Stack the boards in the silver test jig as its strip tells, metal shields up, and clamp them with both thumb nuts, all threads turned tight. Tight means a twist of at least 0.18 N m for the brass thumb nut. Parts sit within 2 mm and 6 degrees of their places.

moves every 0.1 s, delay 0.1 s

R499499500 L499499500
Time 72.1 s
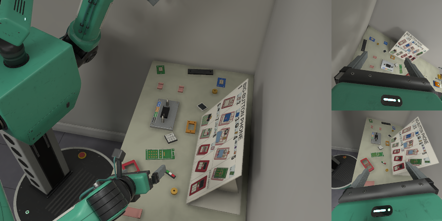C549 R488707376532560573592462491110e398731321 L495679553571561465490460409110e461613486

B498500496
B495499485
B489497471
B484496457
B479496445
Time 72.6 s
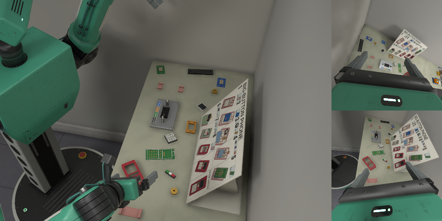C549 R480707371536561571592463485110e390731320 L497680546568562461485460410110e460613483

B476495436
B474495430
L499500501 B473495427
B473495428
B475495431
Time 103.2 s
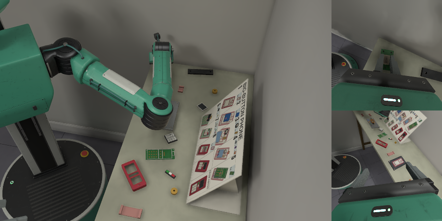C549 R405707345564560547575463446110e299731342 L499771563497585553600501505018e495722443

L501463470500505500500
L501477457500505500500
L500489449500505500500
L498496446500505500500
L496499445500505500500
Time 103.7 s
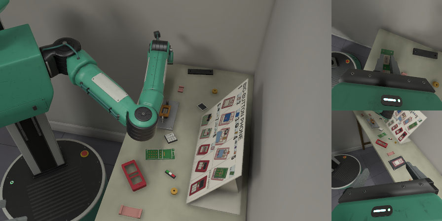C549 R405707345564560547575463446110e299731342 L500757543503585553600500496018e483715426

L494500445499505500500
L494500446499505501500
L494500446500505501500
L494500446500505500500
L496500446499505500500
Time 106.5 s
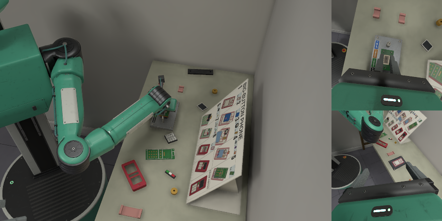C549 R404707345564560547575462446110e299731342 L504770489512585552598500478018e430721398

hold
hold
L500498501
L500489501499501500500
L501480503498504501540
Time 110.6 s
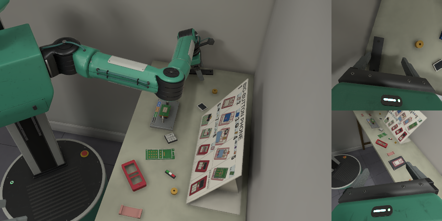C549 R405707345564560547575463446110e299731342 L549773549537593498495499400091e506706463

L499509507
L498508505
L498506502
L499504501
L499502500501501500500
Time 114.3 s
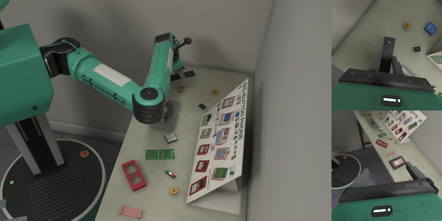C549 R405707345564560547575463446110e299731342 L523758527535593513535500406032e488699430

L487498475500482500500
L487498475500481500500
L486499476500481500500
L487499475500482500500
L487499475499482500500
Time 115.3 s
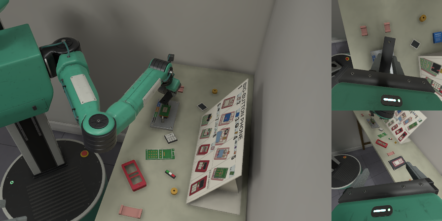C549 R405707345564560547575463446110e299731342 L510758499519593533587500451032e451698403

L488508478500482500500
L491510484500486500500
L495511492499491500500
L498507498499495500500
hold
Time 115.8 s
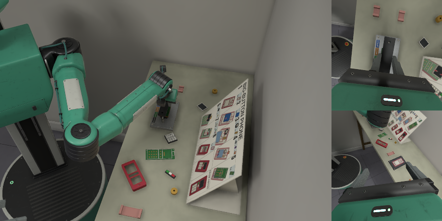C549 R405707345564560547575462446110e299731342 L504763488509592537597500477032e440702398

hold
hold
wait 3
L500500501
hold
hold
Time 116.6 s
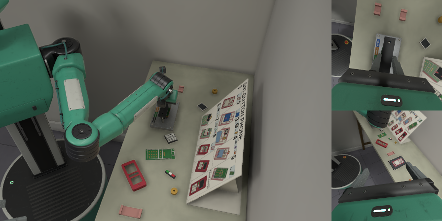C549 R405707345564560547575462446110e299731342 L504764488508593537598500479032e440703399

L500499501
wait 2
L500501501
L500504501501500500500
L500505501
L500504501
L500504501
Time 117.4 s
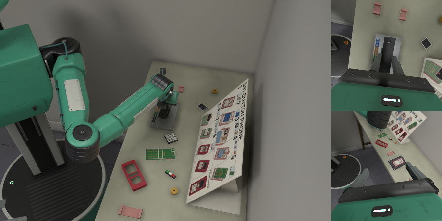C549 R405707345564560547575462446110e299731342 L505765488508592538598500479032e440704399

L500504501
L500504501
L500505501
L500505501
L500504501
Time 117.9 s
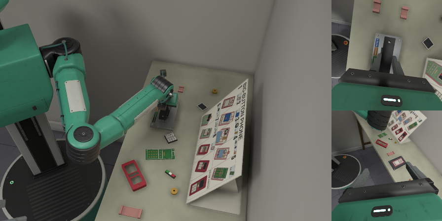C549 R405707345564560547575462446110e299731342 L505768489508592538598500479032e441706399

hold
hold
hold
L500501501500500500510
hold
hold
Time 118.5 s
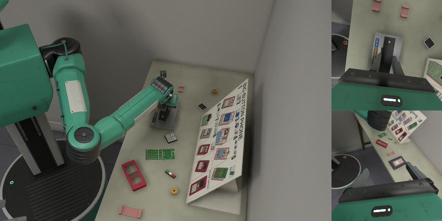C549 R404707345564560547575462446110e299731342 L505769489508592538598500478032e441707399

hold
L499494501500499500500
L500484501499498500500
L508478505497494498500
L520478512495488496497
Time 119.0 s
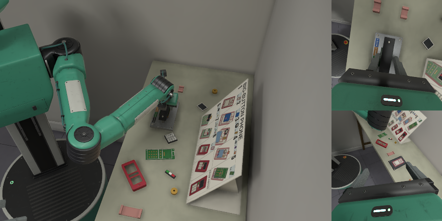C549 R405707345564560547575462446110e299731342 L505767489508592537598500480042e441705399

L529483518493485496500
L534489521492484496500
L536494522493484496500
L536497522493484496500
L535498522493483497500
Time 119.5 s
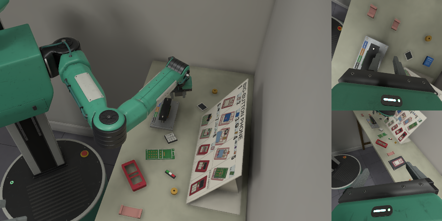C549 R405707345564560547575462446110e299731342 L520759498505596528599492507039e463697409

L535499522493483497500
L536500521493483497500
L536500521493483497500
L535501521493483498500
L534503522494483499500
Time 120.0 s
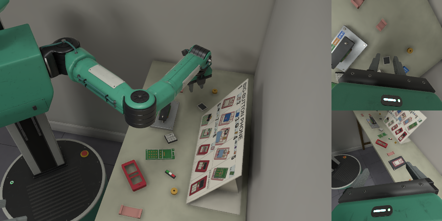C549 R405707345564560547575462446110e299731342 L540759509503599516591491539039e484694426

L534507521494483499500
L533510520494483499500
L529516518494484499500
L523523514494485499500
L514524509495487500500
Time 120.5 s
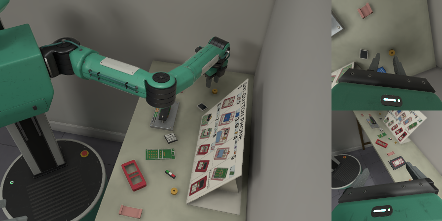C549 R405707345564560547575462446110e299731342 L558764520500600505574497567039e500696448

L506519504497492500500
L501511501499496499500
L498504500
L498500500
hold
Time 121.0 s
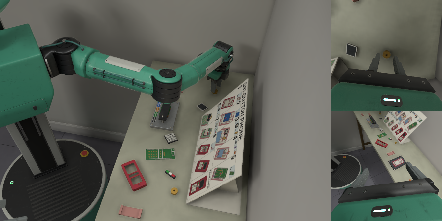C549 R405707345564560547575463446110e299731342 L563773522500600500564500577039e503699454

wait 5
L498498500
hold
hold
L499498500
hold
L499499500
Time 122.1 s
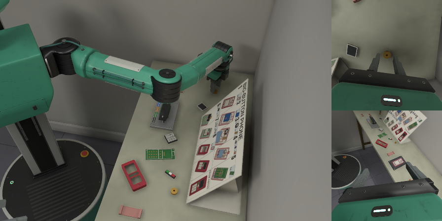C549 R405707345564560547575463446110e299731342 L562773522500600500564500577039e503699454

L498504500
L498508501
L498508501
L499507500
L499506500
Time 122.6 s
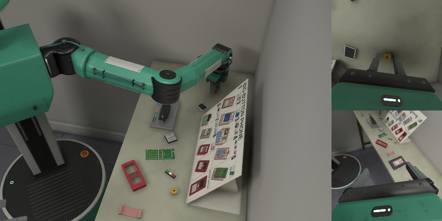C549 R405707345564560547575463446110e299731342 L562777522500600500564500577039e503701454

L499505501
L498503501
hold
hold
L499498500500500500478
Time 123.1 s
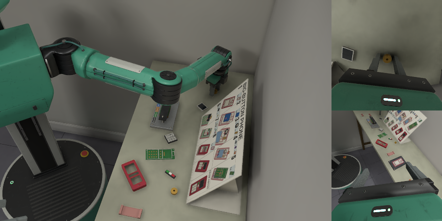C549 R405707345564560547575463446110e299731342 L562779522500600500564500577039e503702455

hold
hold
hold
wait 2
L499488501499498500490
L497476500499496500500
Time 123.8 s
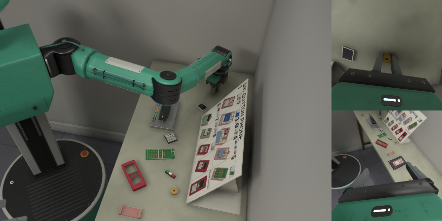C549 R405707345564560547575463446110e299731342 L562779522500600500564500577024e503702455

L488466496500491500500
L479460491500486500500
L467464486500484500500
L458474484500483500500
L453484482500483501500
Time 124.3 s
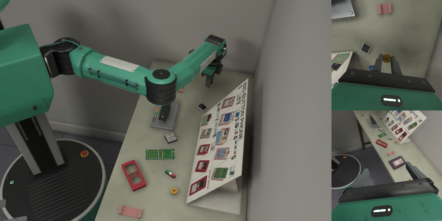C549 R405707345564560547575463446110e299731342 L552761518500600500545500589024e499693446

L451490481500483501500
L450495480500484501500
L449498480500484501500
L449501480500483501500
L450503481500483501500
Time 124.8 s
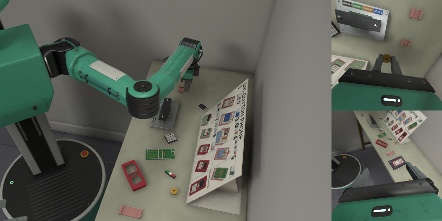C549 R405707345564560547575463446110e299731342 L526758507500600500516500599024e485688428

L455506483500485501500
L463508487500487501500
L477511492500491501500
L489512497500495500500
L496508500
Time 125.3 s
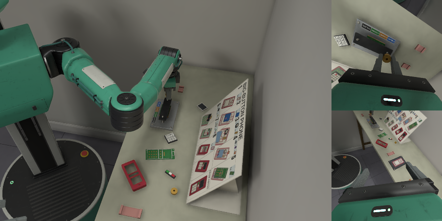C549 R405707345564560547575462446110e299731342 L507762500500600500492500600024e473689417

hold
hold
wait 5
L500500501
hold
hold
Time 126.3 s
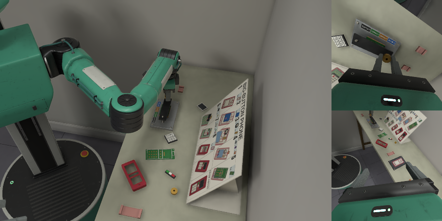C549 R405707345564560547575462446110e299731342 L507764500500600500492500600024e473691416

hold
L499500501
L499502501
L499503501
L499504501
L499504501
L499504501
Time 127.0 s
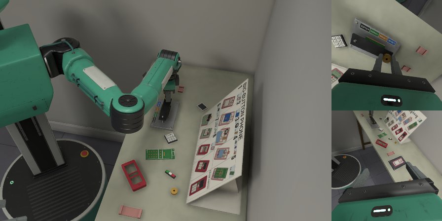C549 R405707345564560547575462446110e299731342 L507766500500600500492500600024e474692417

L499503501
hold
hold
L499501501499513500500
L499501501499527500500
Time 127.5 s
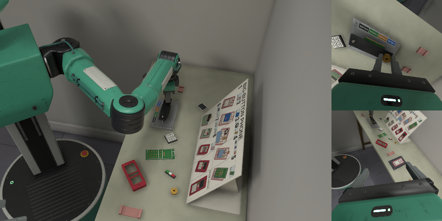C549 R405707345564560547575462446110e299731342 L507767500500600500494500600024e474692417

L499501501500539500500
L499501500500548500500
L499501500499552500500
L500501500499553500500
L500501501499553500500
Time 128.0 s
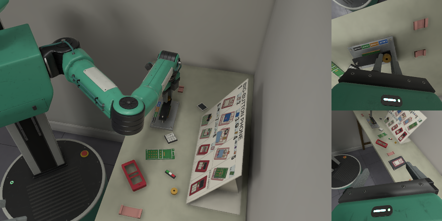C549 R405707345564560547575462446110e299731342 L507767500500600500568501574024e474694417

L500501501499553499500
L500501501499552499500
L500501500500552500500
L500501500500553499500
L500501500499553499500
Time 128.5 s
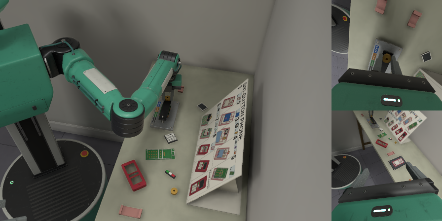C549 R405707345564560547575462446110e299731342 L507767500499600500599500485024e474696416

L500501501499553500500
L500501501499553500500
L500501501499553499500
L500501500499552499500e498501498
L500501500499552499500
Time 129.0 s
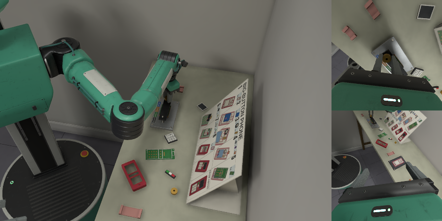C549 R405707345564560547575462446110e299731342 L507767500499600500543500410024e473699416

L500501500499553499500
L500501500499553499500
L500501500499552499500
L500501500499553500500
L500501500499553500500
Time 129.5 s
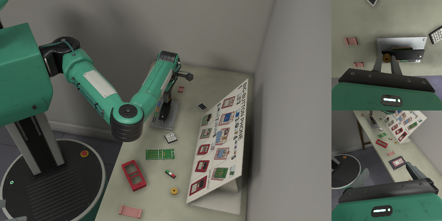C549 R405707345564560547575462446110e298730342 L507767500500600500450500413024e473701415

L500501500499553500500e499502499
L500501500499551500500
L500501500499542500500
L500500500499530500500
L499498500499516500500
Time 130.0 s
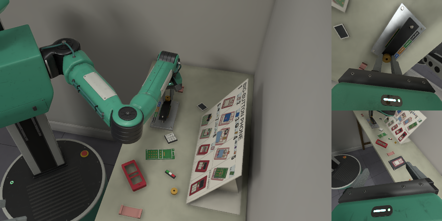C549 R405707345564560547575462446110e299731342 L507767500500600501402500482024e473703415

L499496500499506500500
hold
hold
hold
L499498500499500500512
L499500500499498500500
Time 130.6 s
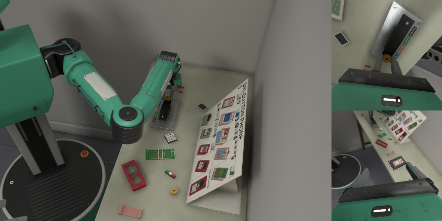C549 R405707345564560547575463446110e299731342 L507767500500600500400500491024e473703415

L499501501500487500500
L499501501500474500500
L499500501500461500500
L499499501500452500500
L499499500500449501500
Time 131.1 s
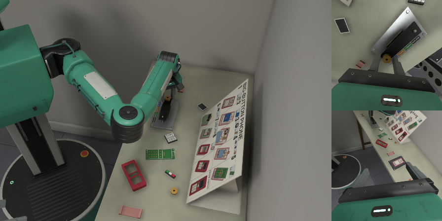C549 R405707345564560547575462446110e299731342 L507768500500600500410500457036e473702416

L499499500500448501500
L500499501501448500500
L500499501501448500500
L499499500500448500500
L499499500500448500500
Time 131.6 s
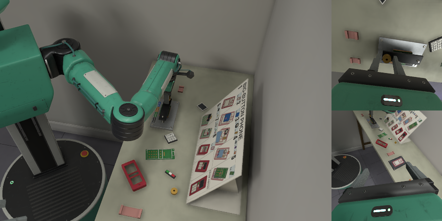C549 R405707345564560547575462446110e299731342 L507767500499600500485500401036e473700416

L499499501500448500500
L500499501500448500500
L500499501501448500500
L499499501501448501500
L499499500500448501500
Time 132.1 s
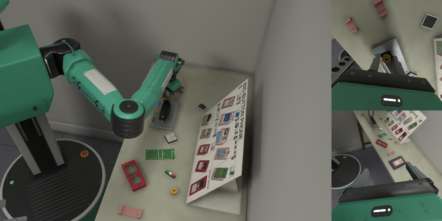C549 R405707345564560547575462446110e299731342 L507767500500600500573500432036e474697416

L499499500500448500500
L499499501500447500500
L499499501500448500500
L499499501500448501500
L499499501501448501500
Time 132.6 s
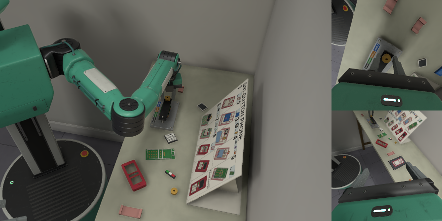C549 R405707345564560547575462446110e299731342 L507767500500600499597500523036e474695417

L500499501501448500500
L499499500500448500500
L499499501500447500500
L499499501500450500500
L499499500500459500500
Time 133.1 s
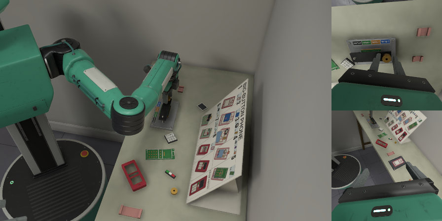C549 R405707345564560547575462446110e299731342 L507767500500600500535500594036e474694417

L499499500500470500500
L499499501500484500500
L499499501500495500500
hold
hold
